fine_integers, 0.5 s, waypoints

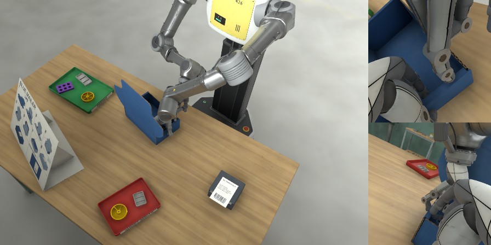R 515 48 880, 19 24 -95, 97 7 21, 51, tips 11 5 134, 16 98 135, 7 47 80, -11 44 72. L 619 52 830, 6 35 -93, 16 92 36, 1, tips 18 -37 122, 19 -62 124, 7 -47 79, -11 -44 70. Base. Camera 1223 615 2052, -47 -36 -81, -65 76 4
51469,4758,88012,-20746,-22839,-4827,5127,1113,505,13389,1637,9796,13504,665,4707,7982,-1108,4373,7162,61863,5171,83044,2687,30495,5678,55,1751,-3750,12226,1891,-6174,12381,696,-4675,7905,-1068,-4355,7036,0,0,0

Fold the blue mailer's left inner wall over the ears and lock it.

51358,4563,85826,-20667,-22549,-3849,3645,1065,447,13367,1538,8386,13600,667,4704,7942,-1102,4342,7186,61948,5218,82714,2693,30513,5678,0,2021,-5888,11260,2289,-4163,11148,703,-4686,7359,-1075,-4412,6528,-4,-6,1
